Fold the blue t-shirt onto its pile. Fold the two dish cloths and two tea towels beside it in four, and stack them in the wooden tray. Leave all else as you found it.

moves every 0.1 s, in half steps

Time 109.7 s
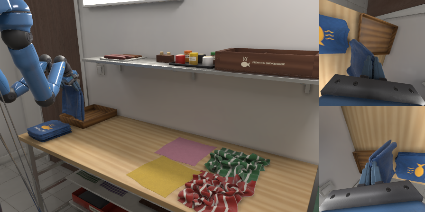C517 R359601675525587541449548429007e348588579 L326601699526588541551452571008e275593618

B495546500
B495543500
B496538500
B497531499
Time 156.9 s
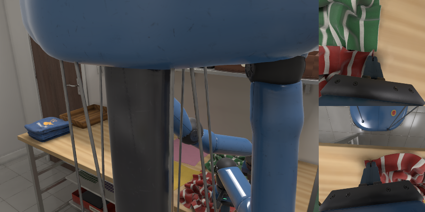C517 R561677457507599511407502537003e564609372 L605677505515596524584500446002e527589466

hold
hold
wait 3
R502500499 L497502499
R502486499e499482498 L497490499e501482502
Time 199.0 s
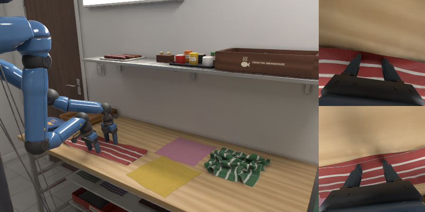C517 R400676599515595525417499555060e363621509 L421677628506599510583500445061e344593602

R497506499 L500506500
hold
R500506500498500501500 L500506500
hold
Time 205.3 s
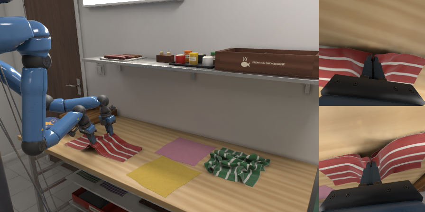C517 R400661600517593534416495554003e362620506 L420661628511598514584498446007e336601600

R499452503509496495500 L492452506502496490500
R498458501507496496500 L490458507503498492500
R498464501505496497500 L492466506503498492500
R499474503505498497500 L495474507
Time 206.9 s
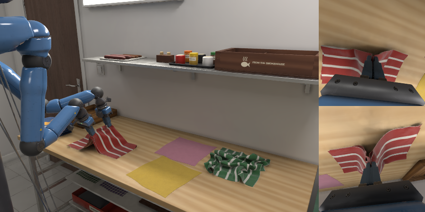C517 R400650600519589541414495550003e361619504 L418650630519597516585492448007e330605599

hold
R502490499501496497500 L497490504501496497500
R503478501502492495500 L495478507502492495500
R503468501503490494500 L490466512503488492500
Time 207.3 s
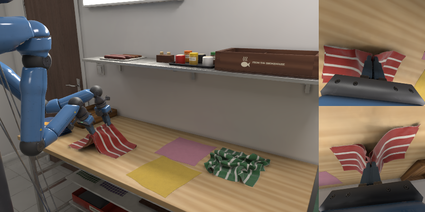C517 R400646600520588543412497547003e361619504 L417646631521596517587490451007e330606599

R506458503504486491500 L487458514503484492500
R508450507505482488500 L485450519503480489500
R509444509506480486500 L484444522504476487500
R510444511505478484500 L482444523504476487500
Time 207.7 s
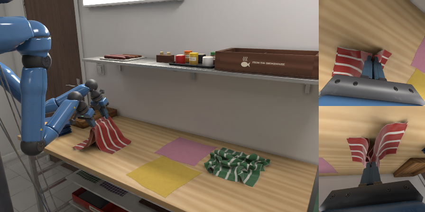C517 R402635602521584550406504534003e361620506 L413635635526594523592483465007e327608599

R509448513505478484500 L482448525504476487500
R508454516502478483500 L481454528502474486500
R510458520502480481500 L479458529502474486500
R511460521499480480500 L480460531502474486500
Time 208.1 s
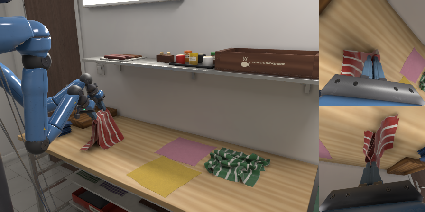C517 R404625606524580555403516518003e363621511 L409625641531590530595473483007e324609600

R510464524499480480500 L480462531502474486500
R512466528500480482500 L480464531502474486500
R513466529500480482500 L480466531502476486500
R512468532499480480500 L478468532502476486500
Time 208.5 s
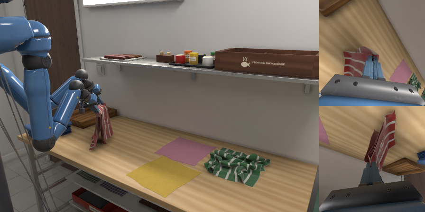C517 R407619611526577558404528505003e367622520 L405618647535587536593464498004e322610601

R511470535499480480500 L478470532502474486500
R514470536499480480500 L481470532500474487490
R514470536501480479500 L482470534502476486500
R513470538501482479500 L480470535502478483500
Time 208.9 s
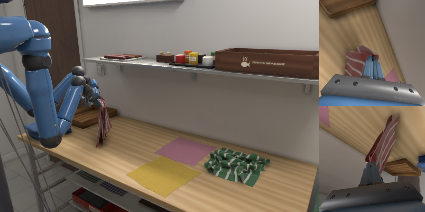C517 R410612619528574562410543490003e371623529 L401611654536583543587454515004e321610603

R512470541499482480500 L480470535502478481500
R510470545498482479500 L479472538502478481500
R510470549498484479500 L480472540503480480500
R510472554498484479500 L482472543503480480500
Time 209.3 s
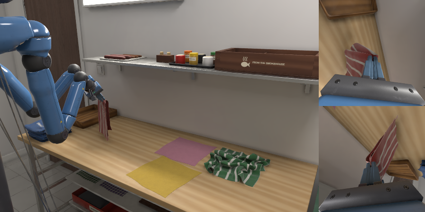C517 R412605631531569565422558476003e375622539 L396604664542575551574439529004e318611605

R508472559497484477500 L482474543503478480500
R507474562497484477500 L483476545503478480500
R508476563498484479500 L483478545503480480500
R509480565500484478500 L483482545502482478500
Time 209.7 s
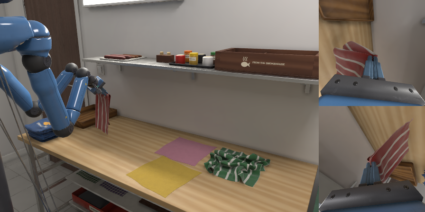C517 R414600643534566567434568467003e378619551 L393600672543569558561430538004e316612607

R508484568500484478500 L485484546502482478500
R507486571501486477500 L487486549501484477500
R508488572503486476500 L491488552503486476500
R508492568502488478500 L491492548502490478500
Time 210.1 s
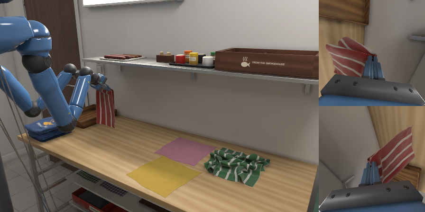C517 R416597661537558572454579460003e379616560 L390597685548559565540419543004e313613609

R507494557502492483500 L493494539502492481500
R504494543503494487500 L495496530502492486500
R504496529502494490500 L497496520502494490500
R503498514 L498498510
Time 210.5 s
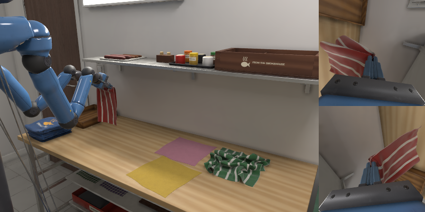C517 R417596670538554575462583459003e380614565 L389596691550554568531416544004e310613610

hold
hold
hold
hold
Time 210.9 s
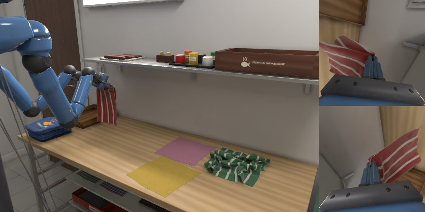C517 R417596670538554575463583459003e380614565 L389596691550554568531416544004e310613611

R500500500 L500498500
hold
hold
hold
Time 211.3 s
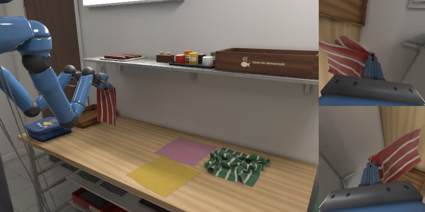C517 R417596670538554575463583459003e380614565 L389596691550554568531416544004e310613611

hold
hold
hold
hold
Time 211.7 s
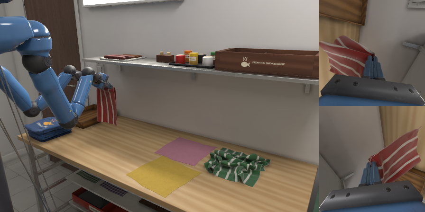C517 R417596670538554575463583459003e380614565 L389596691550554568531416544004e310613611

hold
hold
hold
hold
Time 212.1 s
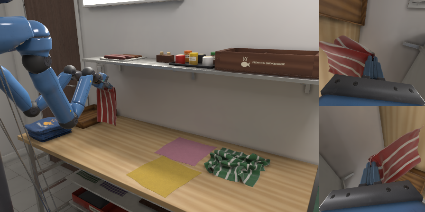C517 R417596670538554575463583459003e380614565 L389596691550554568531416544004e310613611

hold
hold
hold
hold
hold
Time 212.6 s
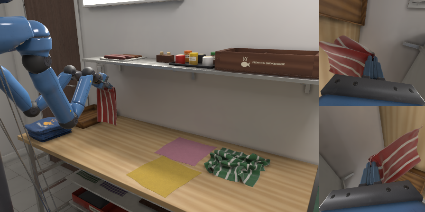C517 R417596670538554575463583459003e380614565 L389596691550554568531416544004e310613611

hold
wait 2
B500504500
B500512500
L496500502499500498500 B501523500
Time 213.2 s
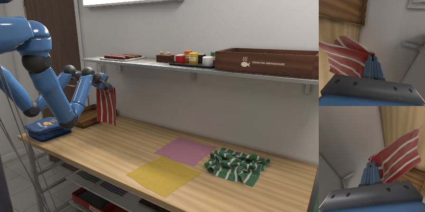C517 R416596671538554575463583459003e378614567 L388596692550554568531416544004e309613612

B503534500
L488500506 B504543500
L490500507 B504549500
B504555500
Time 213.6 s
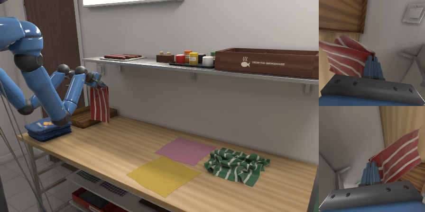C517 R401596682538554575463583459003e363614577 L373596703550554568530416544004e294613623

B505558499
B505559499
B505559500
B505558500
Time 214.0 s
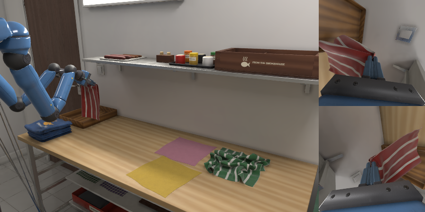C517 R380596698538554575463583459003e342614593 L352596719551554567530416544004e273613639

B505555500
B504549500
B503542500
B503534500
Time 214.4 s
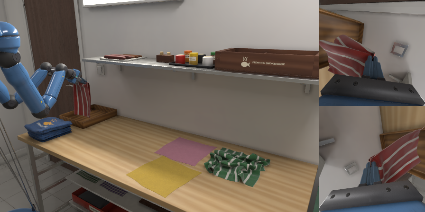C517 R361596712539554575463583459003e324614607 L333596733551554567530416545004e255613652

B502524500
B501514500
hold
hold
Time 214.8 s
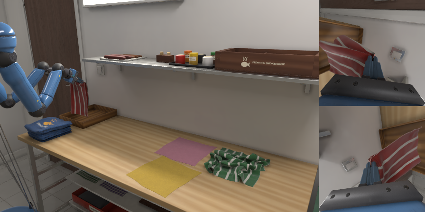C517 R355596717539554575463583459003e318614611 L327596737551554567530416545004e249613657

hold
hold
hold
hold
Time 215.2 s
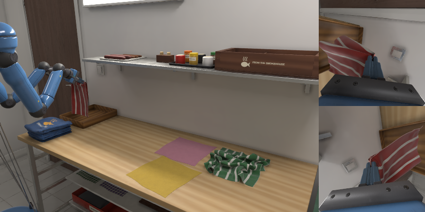C517 R357596715538554575463583459003e319614611 L329596736551554567531416544004e250613656

B500500500
hold
hold
hold
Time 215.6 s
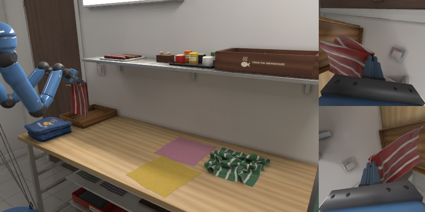C517 R357596716539554575463583459003e319614611 L328596737551554567530416544004e249613656

hold
hold
hold
hold
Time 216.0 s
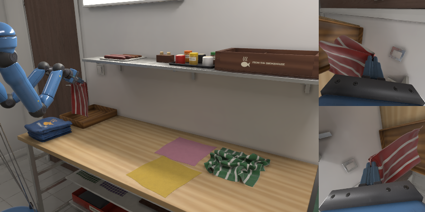C517 R357596716539554575463583459003e319614611 L328596737551554567530416544004e250613656

hold
hold
hold
hold
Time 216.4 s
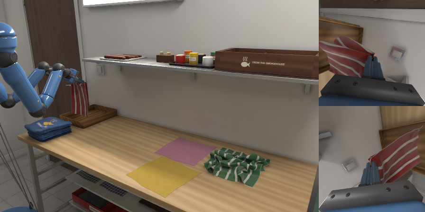C517 R357596716539554575463583459003e319614611 L328596736551554567530416544004e250613656

hold
hold
hold
R505498509501500497500 L505498509502500499500
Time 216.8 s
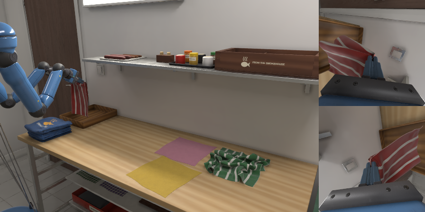C517 R357596716539554575463583459003e319614611 L328596737551554567530416544004e250613656

R509498522503498496500 L509498522504500500500
R516500535503498496500 L514500536504502500500
R521500545503498494500 L519502544506502499500
R525500557507496492500 L524500555510502497500
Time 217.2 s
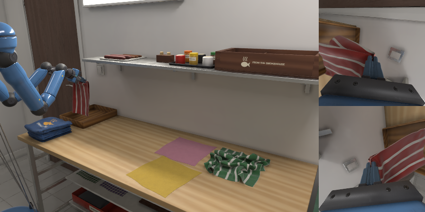C517 R360596723539551576466585460003e320611615 L331596744551551569531414541004e252611660

R530500566507496492500 L528500562510504497500
R533502564506496490500 L531500565512504496500
R535502563508496489500 L531502563512504496500
R534502561509496491500 L533504559512504496500
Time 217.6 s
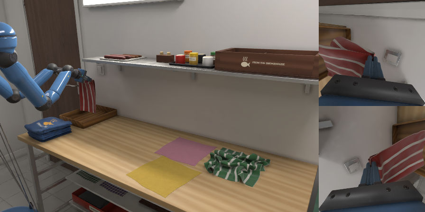C517 R367597738540545580473589464003e324607622 L338597758555545571530411533004e255606666

R535502558507498492500 L535504558510502497500
R538504559507498492500 L538504559509502495500
R540506560506498495500 L540504560507502496500
R544508558507498496500 L540508560507500496500
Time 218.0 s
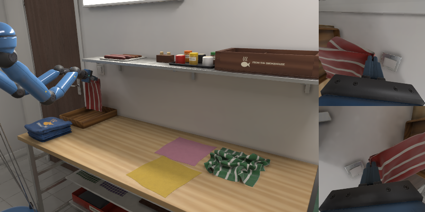C517 R375598751540539583478592468003e328600630 L347598771557539573528408527004e260599674

R543508557507498496500 L541510557506500495500
R540512551507498496500 L537512550504502495500
R534512543505500497500 L531512542504502495500
R524516533505500497500 L524516533504502495500
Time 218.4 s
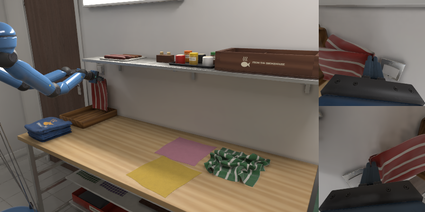C517 R384601763540534585481594472003e333590638 L355601783559534574526406523004e266589682

R516520523 L516520523505500497500
R513528516502500499500 L511526517
R510532511 L510534511
R505532504 L505534506
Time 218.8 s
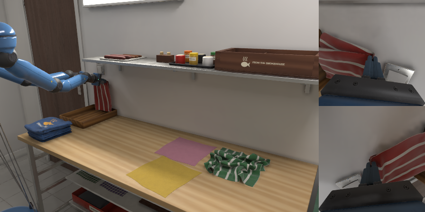C517 R387607767540532586481595474003e335584642 L358607788559532574525405521004e269582686

R501528497498500501500 L499526498498500501500
R488518481496500502500 L486518482496500502500
R475514466496500502500 L475512466495500503500
R469512458496500502500 L469512458495500503500
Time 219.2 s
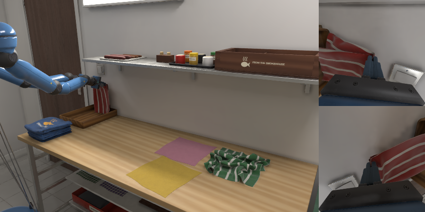C517 R386612765540534585480594472003e333589639 L357612786559534573526406523004e267587683

R472514458494500501500 L470514459496500505500
R478524466490502503500 L475526466494498505500
R483534475489502506500 L483534475492498506500
R486538482491502505500 L489538483492498506500
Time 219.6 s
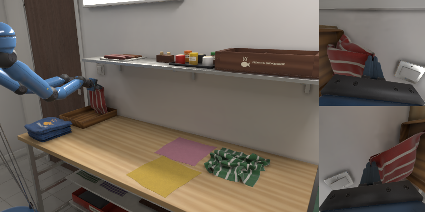C517 R380616757540540583478592467003e330597632 L351617777557540572529408527004e262596677

R491536487493502504500 L491536487494498505500
R494528489495502503500 L493528490495498503500
R496520493496502502500 L495518494496500502500
L497508495
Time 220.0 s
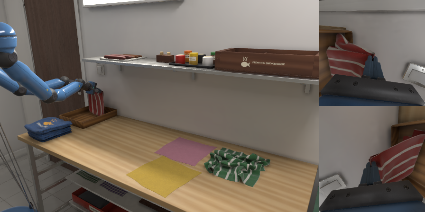C517 R378624754539545580475589463003e329598631 L349624775555545571532411532004e262597675

R499502498 L499502498
hold
R500498500
hold
hold
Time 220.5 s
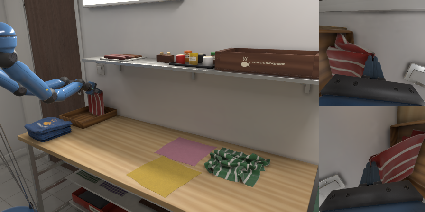C517 R378624754540545580475589462003e329598631 L349625774555545570532411532004e262597675

R500498500
R501496502
hold
hold
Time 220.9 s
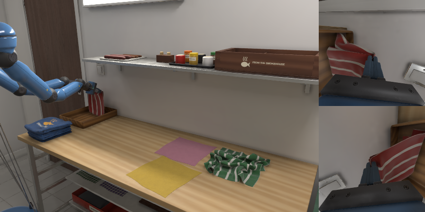C517 R378624754540545580475589462003e329598631 L349624774555545570532411532004e262597675

R499500498
hold
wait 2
R497506495496500502500 L495506494498498501500
R492514489495500503500 L491514487496498502500
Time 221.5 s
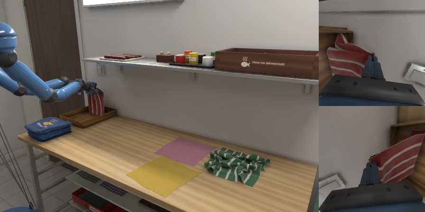C517 R378625754539546580474589461003e329598631 L349625774554546571533411533004e261598675

R488522481492500502500 L488522481494500505500
R483528475490502503500 L484528477492498506500
R477536469489502506500 L477536469490498507500
R474542464488502506500 L473542462489498508500
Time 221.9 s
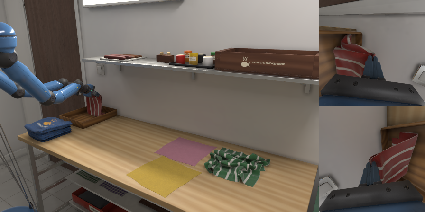C517 R374631749538553576471585456003e327602628 L345632769551552568536415538004e259602672

R473544460486502507500 L473542460487498509500
R473542460484504508500 L473542460485496510500
R472542458484504508500 L471542461485496510500
R472542458484504508500 L470542459485496510500
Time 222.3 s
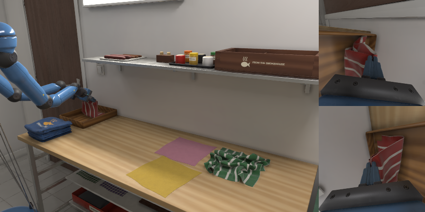C517 R368641740537563568465577447003e324606623 L339641760545563563541422548004e255606667

R470542459484504508500 L472542458485496510500
R470542459484504508500 L472542458486496512500
R473542460484504508500 L473542460486498512500
R473544460482504509500 L473544460485496510500
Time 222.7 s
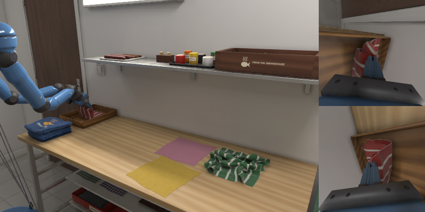C517 R361651730534573559459568440003e321609618 L332651751538573557546432557004e252610662

R473544462483504511500 L473544460484496508500
R473546462485504510500 L472546463485496510500
R473546462484504508500 L472546463483496511500
R474544464484502508500 L474546464483496511500
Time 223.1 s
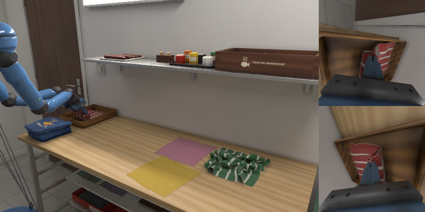C517 R355661722530582549452557433003e319611616 L326661742531582548549443566003e249612659

R478540466487502509500 L479540468487498509500
R482534473490500507500 L482532473489500506500
R486524482493500504500 L485524481493500504500
R491516487495500503500 L491516487495500503500
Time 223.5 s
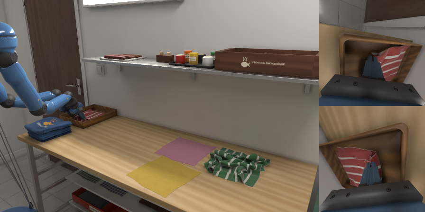C517 R351668716526587542449549429003e318612614 L322669736526587542551451571003e248613658

R495510491496500502500 L495508494
hold
hold
hold
R500498500
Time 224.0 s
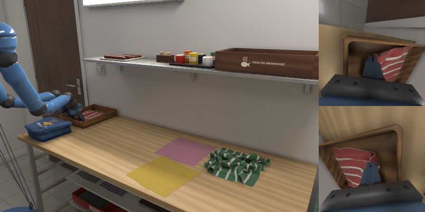C517 R350670715526588541449548429003e318612613 L322670735526588541551452571003e248613657

R500496500 L500496500
R503488501 L504488503
R505478504502500499500 L507478505503500501500
R509464509505500497500 L509464509504500500500
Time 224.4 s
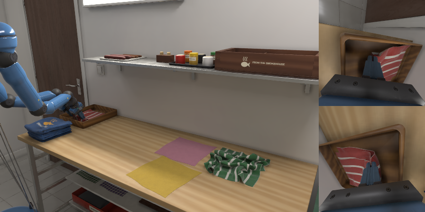C517 R351666716526587542449549429003e318612614 L323666736526587542551451571003e248613658

R513450511505500497500 L510452511505500497500
R515438515507500496500 L515438515507500496500
R516428521508500494500 L517428520509500495500
R518426527508498494500 L520426526508502494500
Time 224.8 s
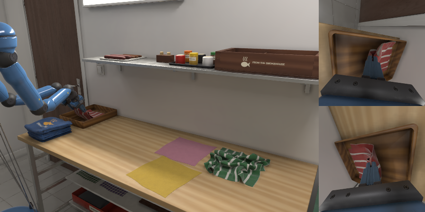C517 R354652720529584547451555432003e319612615 L326652740529584547550445567003e250612659

R520426530511498494500 L520426530508502494500
R521426527511498494500 L519426528511502494500
R520424526510498493500 L518426527511502494500
R515424519510498493500 L515424519510502493500
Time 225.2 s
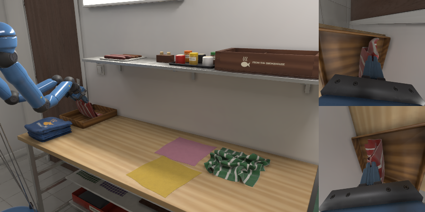C517 R359635726532578553455562436003e321609619 L330636746534579552548438562003e253609663

R510422515512498494500 L510422515511502492500
R506420511512498494500 L508418511511502492500
R505418509513498491500 L506416511513502491500
R505418506513498491500 L504418507514502493500
